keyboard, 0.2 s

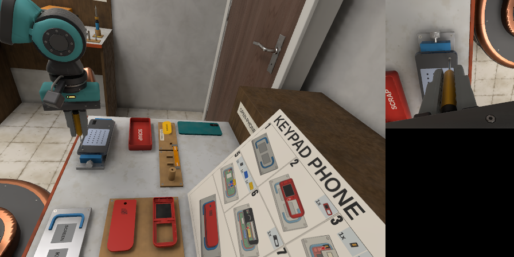R -232 351 432, 0 100 0, -94 0 -33, 14. Camera 450, 9 57 82, 99 -15 0

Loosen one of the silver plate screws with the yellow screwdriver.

> s1 e23 x14
